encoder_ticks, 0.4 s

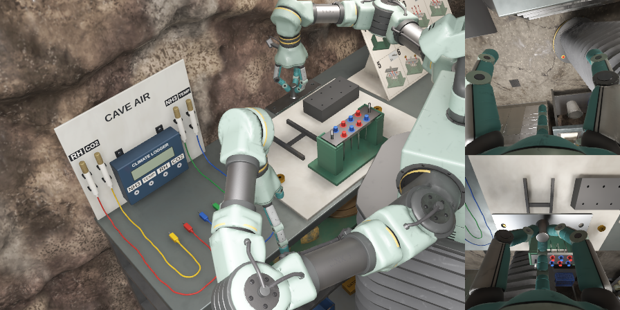R joints 87 45 -74 90 -140 131 -43, 541 -286 219, 0 0 -100, -77 -63 0, 15, tips 0 -15 146, 14 8 146, -13 8 146. L joints 122 65 -86 128 -109 135 -72, 325 300 346, 0 0 -100, 0 -100 0, 142, tips 0 82 147, 71 -41 147, -71 -41 147. Torso joints 428. Base. Camera -70 863 1159, 45 -59 -67, -86 -50 -14
3042,2558,1211,3067,454,3541,1561,15,0,-15,146,14,8,146,-13,8,146,3431,2782,1066,3499,806,3584,1225,142,0,82,147,71,-41,147,-71,-41,147,428,0,0,2048

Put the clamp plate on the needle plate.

3009,2674,1277,3384,504,3597,1733,16,0,9,131,-17,-10,122,17,-10,122,3431,2782,1065,3498,806,3583,1224,142,0,82,147,71,-41,147,-71,-41,147,428,0,0,2048
